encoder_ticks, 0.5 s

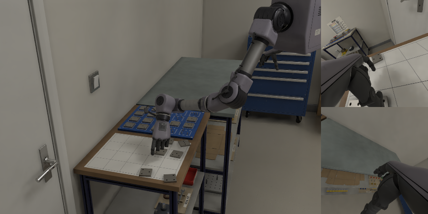R joints -41 69 129 16 -45 58, 363 -402 196, 0 0 -100, 100 0 0, 96, tips 15 -12 123, 26 105 124, 5 106 125, -16 106 122, -40 102 103. L joints -3 35 74 4 -90 134, 297 641 41, 13 10 -99, 72 -70 2, 37, tips 15 -11 115, 24 -82 116, 5 -43 74, -11 -40 66, -27 -38 59. Torso joints 653. Base. Camera -676 1475 809, 68 -61 -40, -68 -74 -2
1577,2836,3520,2226,1541,2704,96,15,-12,123,26,105,124,5,106,125,-16,106,122,-40,102,103,2009,2445,2889,2089,1020,3575,37,15,-11,115,24,-82,116,5,-43,74,-11,-40,66,-27,-38,59,653,0,0,2048

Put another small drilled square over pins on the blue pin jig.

1577,2837,3520,2225,1541,2705,96,15,-12,123,26,105,124,5,106,125,-16,106,122,-40,102,103,1989,2547,2748,2204,1153,3550,37,16,-11,114,24,-82,115,5,-44,74,-12,-41,65,-27,-38,59,653,0,0,2048
